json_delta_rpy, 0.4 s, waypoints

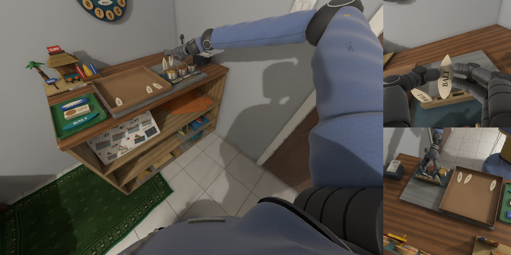R 1106 -108 133, 81 44 -38, 34 -89 -30, 20, tips 0 -24 159, 15 17 160, -15 19 161. Base. Camera 134 -23 456, 65 -15 -74, -23 -97 0

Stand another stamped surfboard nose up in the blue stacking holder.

{"arm": {"position": {"x": 0.8, "y": 1.9, "z": -1.7}, "rotation": {"roll": -0.2, "pitch": 0.1, "yaw": 0.0}, "grip": 0.04, "thumb": {"thumb_x": 0.0, "thumb_y": 12.0, "thumb_z": -6.2}, "index": {"index_x": 0.0, "index_y": -8.4, "index_z": -4.4}, "middle": {"middle_x": 0.0, "middle_y": -11.8, "middle_z": -5.3}}, "base": {"forward": 0.1, "left": -0.1, "turn_left": 0.0}}
